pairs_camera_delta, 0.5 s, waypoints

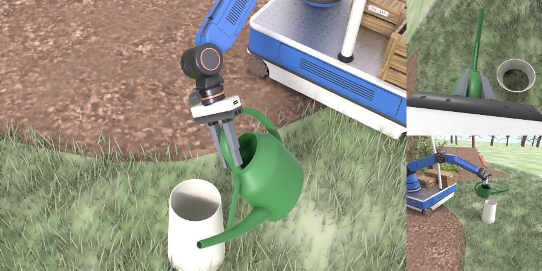R 76 69 1441, 29 94 15, -75 13 64, 26. Camera 1618, 0 -66 -76

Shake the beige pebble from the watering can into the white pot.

position x=+9 y=-4 z=+2 rotation rx=+2.9 ry=-7.2 rz=+1.8 grip=-26
